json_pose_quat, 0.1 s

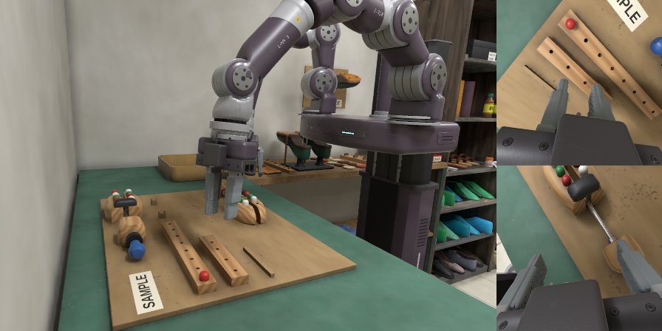R 363 -140 87, 25 59 -77, 92 -39 -1, 94. L 582 233 112, 12 6 -99, 56 -83 1, 30. Base. Camera 778 733 298, -43 -88 -19, -90 44 3
{"right": {"position": [0.363, -0.140, 0.087], "rotation": [0.191, -0.785, -0.517, -0.282], "gripper": 0.094}, "left": {"position": [0.582, 0.233, 0.112], "rotation": [0.012, -0.954, -0.292, -0.064], "gripper": 0.030}, "base": [0.000, 0.000, 0.000]}

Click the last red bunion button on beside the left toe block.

{"left": {"position": [0.617, 0.279, 0.097], "rotation": [0.009, -0.984, -0.161, -0.082]}}
